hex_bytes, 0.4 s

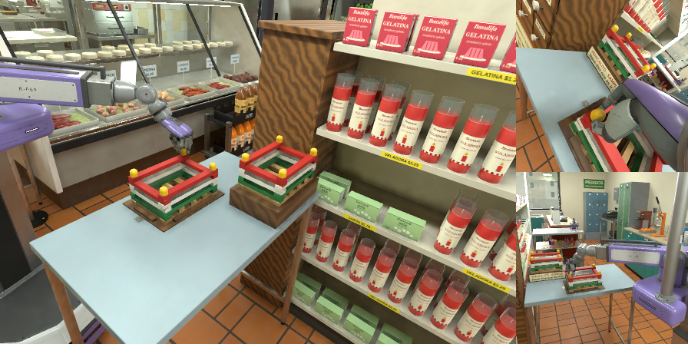R -228 525 1013, 0 100 0, 99 0 -14, 2, tips 16 32 121, 15 65 122, 7 33 70, -8 29 64, -17 31 56. Base. Camera 656, 5 50 86, 100 -9 0

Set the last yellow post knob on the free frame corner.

7FB805817800800800FFF800800800800800800800800800800800800800800800800800800
